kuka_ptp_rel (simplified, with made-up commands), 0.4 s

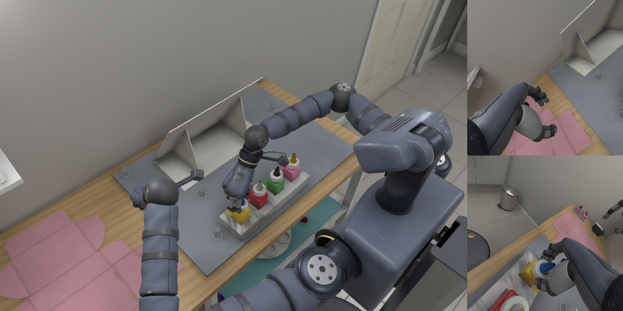R joints 92 15 -95 96 110 -53 -32, 421 104 986, 1 -1 -100, -28 96 -1, 34, tips 14 21 124, 24 70 125, 6 70 125, -10 40 61, -21 39 55. L joints 102 80 -83 117 81 -74 33, 493 348 1114, 1 0 -100, -100 10 -1, 48, tips 15 -15 125, 24 -78 126, 6 -78 125, -10 -41 66, -21 -39 59. Torso joints 701. Base. Camera -85 600 1985, 50 -45 -74, -67 -74 1

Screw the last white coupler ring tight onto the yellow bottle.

R: PTP_REL {A1 9.28, A2 0.80, A3 -9.48, A4 12.06, A5 -27.50, A6 10.27, A7 55.24}
R: GRIP(18.2)
R: SET_thumb({thumb_x 0.1, thumb_y 3.6, thumb_z -2.0})
R: SET_index({index_x -0.1, index_y -1.5, index_z -0.5})
R: SET_middle({middle_x -0.1, middle_y -1.0, middle_z -0.5})
R: SET_ring({ring_x 0.1, ring_y 0.4, ring_z -2.2})
R: SET_little({little_x -0.6, little_y 0.5, little_z -2.6})
L: PTP_REL {A1 0.07, A2 -0.11, A3 0.05, A4 0.10, A5 -0.04, A6 -0.16, A7 0.18}
L: GRIP(47.5)
